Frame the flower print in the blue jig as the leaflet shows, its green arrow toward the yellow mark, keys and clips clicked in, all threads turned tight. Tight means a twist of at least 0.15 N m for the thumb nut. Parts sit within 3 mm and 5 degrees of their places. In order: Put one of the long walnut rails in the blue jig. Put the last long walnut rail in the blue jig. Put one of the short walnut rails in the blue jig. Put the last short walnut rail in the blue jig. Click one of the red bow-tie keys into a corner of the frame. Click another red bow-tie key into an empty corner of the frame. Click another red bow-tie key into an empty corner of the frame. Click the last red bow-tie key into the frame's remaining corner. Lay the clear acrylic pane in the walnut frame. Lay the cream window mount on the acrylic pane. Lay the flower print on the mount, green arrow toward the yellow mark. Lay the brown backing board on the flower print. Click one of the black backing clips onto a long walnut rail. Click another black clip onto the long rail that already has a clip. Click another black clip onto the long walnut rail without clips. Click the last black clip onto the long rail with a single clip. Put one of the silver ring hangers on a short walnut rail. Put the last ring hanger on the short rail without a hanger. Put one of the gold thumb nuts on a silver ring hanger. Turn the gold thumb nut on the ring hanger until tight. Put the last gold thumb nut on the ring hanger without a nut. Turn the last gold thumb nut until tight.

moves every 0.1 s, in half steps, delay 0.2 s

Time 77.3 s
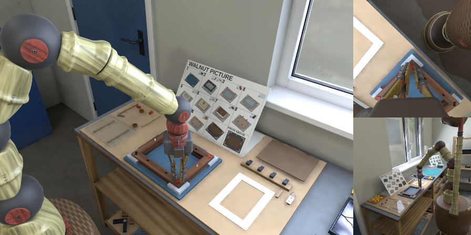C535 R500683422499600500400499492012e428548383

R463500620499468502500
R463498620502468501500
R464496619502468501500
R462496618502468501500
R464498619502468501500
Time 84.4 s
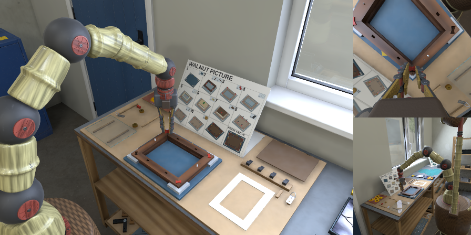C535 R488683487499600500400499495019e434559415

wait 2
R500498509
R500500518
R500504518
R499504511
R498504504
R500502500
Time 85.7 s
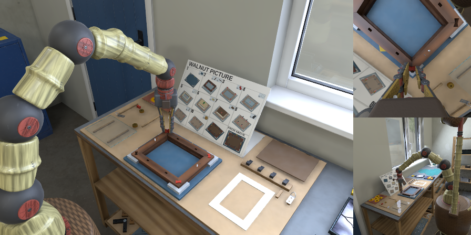C535 R488686492499600500400499495019e435562419

R501498498
hold
hold
R499496497500500500510
R499496497500500500507
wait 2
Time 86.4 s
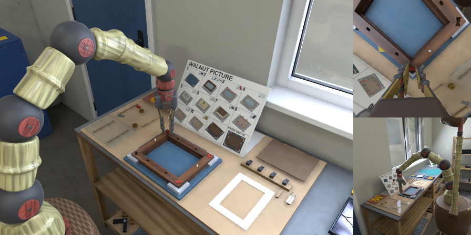C535 R488687492499600500400499495019e435563419

hold
hold
R501496498
R502490496
R502486496
R499484497498500499500
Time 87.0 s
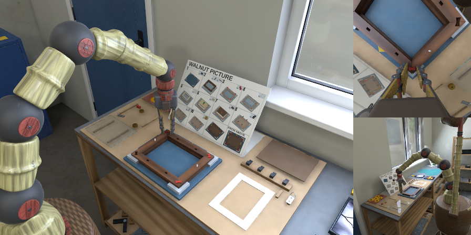C535 R488687492499600500400499495026e435563419

R499488497
R499494497500500500500
hold
hold
R499496497500500500486
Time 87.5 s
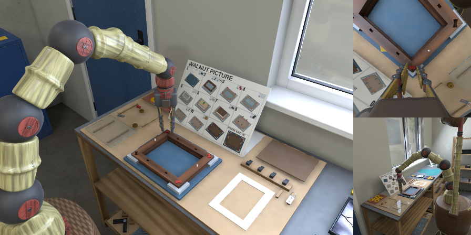C535 R488685492500600499400500495026e435562418

hold
hold
hold
hold
hold
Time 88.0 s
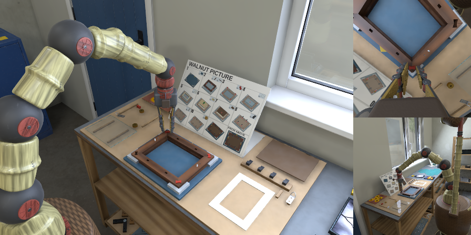C535 R488685491500600499400500495022e435562418

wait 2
R501500498
R501506498
R501510498
R499512497
R499510497
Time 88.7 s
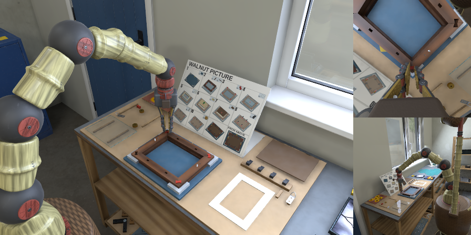C535 R488686492500600499400500495012e435562419

R500510496
R499510497
hold
hold
R497476501500496500515
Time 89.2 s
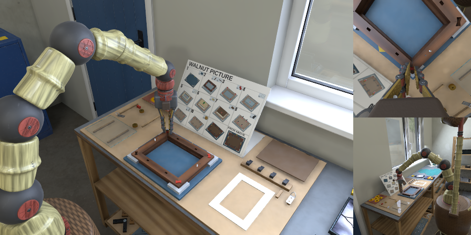C535 R488688492500600500400500495012e435563420

R491446509500488500500
R476446533500464500500
R461472554500438500500
R454494568499426502500
R454496573500422500500
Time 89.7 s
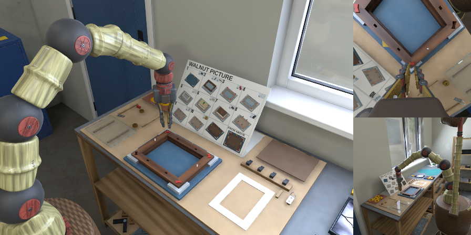C535 R486680495500600500402500482013e433561419

R453498570500422500500
R453496570502422501500
R453496570502422501500
R453496570502422501500
R453496570500422500500
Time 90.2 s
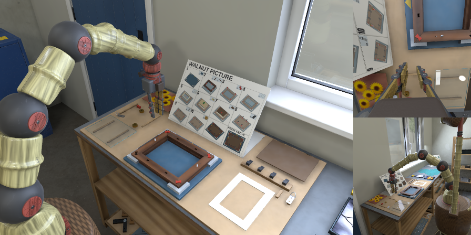C535 R473680515500600499437499422027e429566430

R453496570500422500500
R454498568500422500500
R455496571502424501500
R453496570502424501500
R454498568502424501500
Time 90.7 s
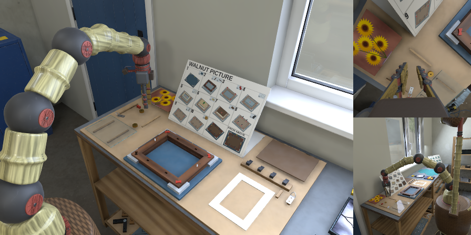C535 R461680534501600498505498400027e425574442

R458500559502432501500
R469504547502446501500
R482516527502468501500
R493526510500486500500
R498526499
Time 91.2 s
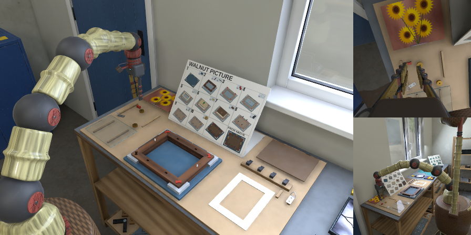C535 R449681552501600499564499423027e421585454

R499518497
R500510496503500499500
R499504497
hold
hold
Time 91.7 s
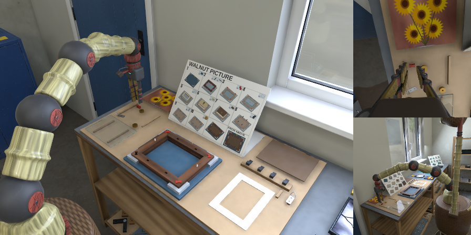C535 R448687554501600499569499427027e421588456

hold
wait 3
R500510496499500502500
R500524496500502504500
R502528496
R502518496
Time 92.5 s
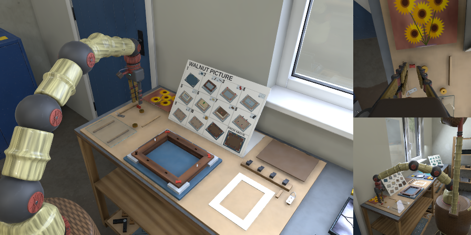C535 R448689554500600499568499427027e421589456

R500510496
R500504496500500500485
R499502497
hold
R499498497
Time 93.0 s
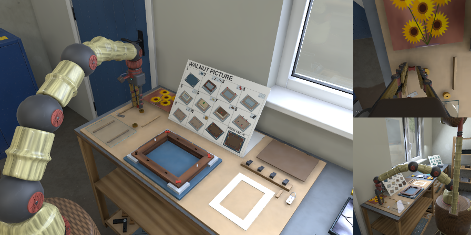C535 R449694553499600499568500427027e422591457

hold
hold
hold
hold
hold
